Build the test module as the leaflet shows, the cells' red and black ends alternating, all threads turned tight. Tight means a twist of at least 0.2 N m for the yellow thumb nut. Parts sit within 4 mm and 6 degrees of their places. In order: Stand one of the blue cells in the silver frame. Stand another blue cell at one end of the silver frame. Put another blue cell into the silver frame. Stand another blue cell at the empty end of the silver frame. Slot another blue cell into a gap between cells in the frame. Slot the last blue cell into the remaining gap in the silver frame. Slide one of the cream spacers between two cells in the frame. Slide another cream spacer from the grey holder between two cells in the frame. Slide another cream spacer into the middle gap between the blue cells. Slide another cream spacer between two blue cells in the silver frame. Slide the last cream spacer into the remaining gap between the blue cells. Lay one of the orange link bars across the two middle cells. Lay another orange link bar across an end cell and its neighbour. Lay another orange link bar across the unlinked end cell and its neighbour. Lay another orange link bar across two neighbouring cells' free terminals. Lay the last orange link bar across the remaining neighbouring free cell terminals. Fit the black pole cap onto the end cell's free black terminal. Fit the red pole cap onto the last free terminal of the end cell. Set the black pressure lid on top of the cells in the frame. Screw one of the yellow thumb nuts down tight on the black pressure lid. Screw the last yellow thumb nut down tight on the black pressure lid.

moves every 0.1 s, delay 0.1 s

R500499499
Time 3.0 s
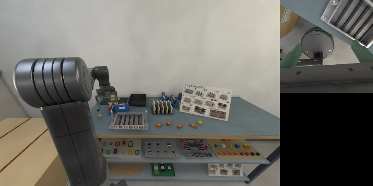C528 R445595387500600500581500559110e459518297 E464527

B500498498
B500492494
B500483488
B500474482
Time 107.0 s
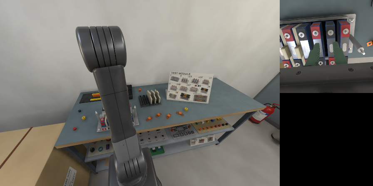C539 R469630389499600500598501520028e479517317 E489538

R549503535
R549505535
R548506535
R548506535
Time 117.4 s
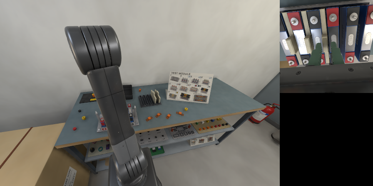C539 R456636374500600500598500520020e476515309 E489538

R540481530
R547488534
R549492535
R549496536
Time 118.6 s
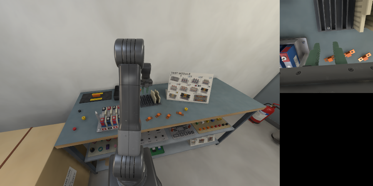C539 R516631419499600500598501520028e495529343 E489538

R545511532
R536512526
R524513517
R512509509
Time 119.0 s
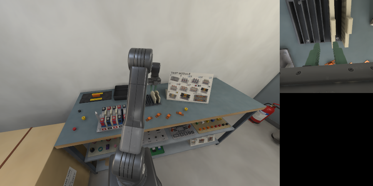C539 R534636432499600499598501520028e503539354 E489538

R504503503
hold
R499499498
hold
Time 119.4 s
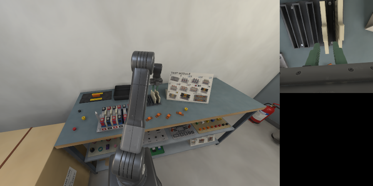C539 R536638434500600500598500520028e504540356 E489538

hold
hold
R498498498
hold
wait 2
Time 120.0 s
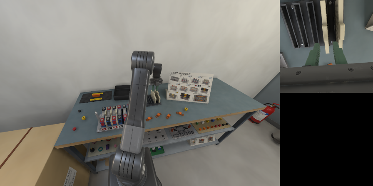C539 R536638433500600500598500520028e503539356 E489538

R498504503
R497510507
R496518509
R497521507
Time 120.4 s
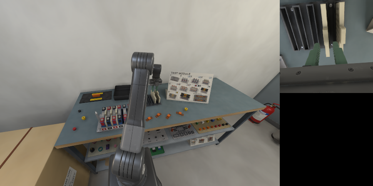C539 R535642436500600500598500520028e503542359 E489538

R498519504
R499514501
R499507499
hold
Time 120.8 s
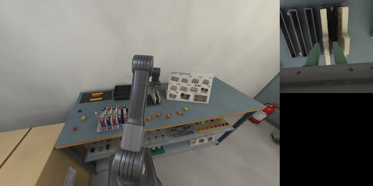C539 R534649437500600500598500520028e504546362 E489538

hold
R499499498500500500480
hold
R499499499
hold
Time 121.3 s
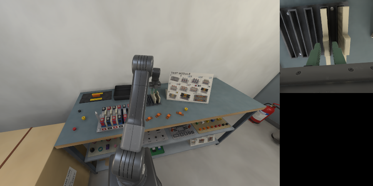C539 R534649437500600500598500520011e504546362 E489538

hold
hold
R499499499500500500496
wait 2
R499487499
R498473498
R494458493
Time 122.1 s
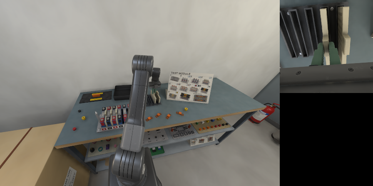C539 R534646437500600500598500520011e503544360 E489538

R487451487
R476452478
R467458470
R461465465500500500500
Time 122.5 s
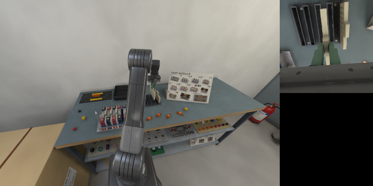C539 R527626431500600500598500520011e497531346 E489538

R458471463
R456477461
R455480460
R454484459
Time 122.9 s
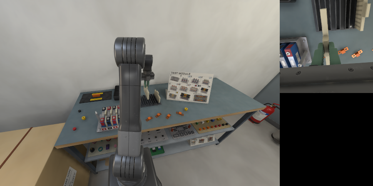C539 R509614415500600501598500520011e490520328 E489538

R454487459
R453490458
R453493458
R453497458
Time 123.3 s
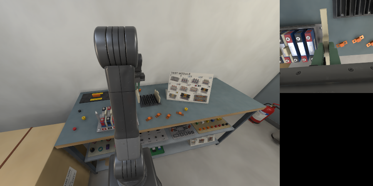C539 R489609397500600501598500520011e485514309 E489538

R453501459
R455509461
R460516465
R473520475
